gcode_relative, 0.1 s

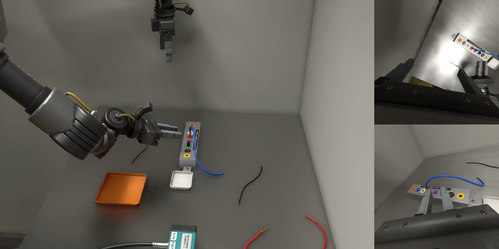R 605 -37 885, 91 22 -35, 19 -98 -9, 22. L 616 208 1057, 0 0 -100, 0 -100 0, 110. Base. Camera 405 -1258 1598, 17 86 -48, 98 -19 0

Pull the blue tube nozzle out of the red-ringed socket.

T1 G91 G1 X5.0 Y10.1 Z-4.2 A-0.8 B-1.5 C1.2 S22.1
